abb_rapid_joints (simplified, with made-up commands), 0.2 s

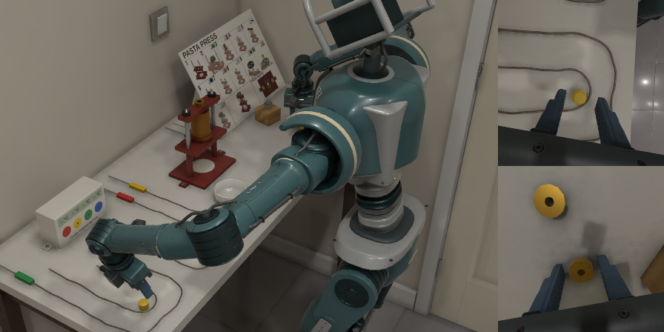R joints 78 73 -106 97 -98 63 -84, 403 -420 864, 0 -1 -100, 93 36 -1, 45. L joints 95 87 -119 91 -69 69 -104, 344 470 914, -6 -34 -94, -99 17 0, 40. Torso joints 465. Base. Camera -448 1280 2021, 43 -70 -57, -85 -52 0
T_ROB_R: MoveAbsJ [77.6,72.7,-106.0,96.9,-98.2,63.4,-84.1], v10, fine, tool0;
T_ROB_R: g_MoveTo 44.7;
T_ROB_L: MoveAbsJ [95.1,87.4,-119.4,91.2,-69.1,69.4,-104.0], v10, fine, tool0;
T_ROB_L: g_MoveTo 39.7;
Set_torso [464.9];
Set_base [0.0,0.0,0.0];

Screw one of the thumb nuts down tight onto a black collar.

T_ROB_R: MoveAbsJ [77.5,72.7,-105.9,96.9,-98.2,63.3,-84.1], v10, fine, tool0;
T_ROB_R: g_MoveTo 16.7;
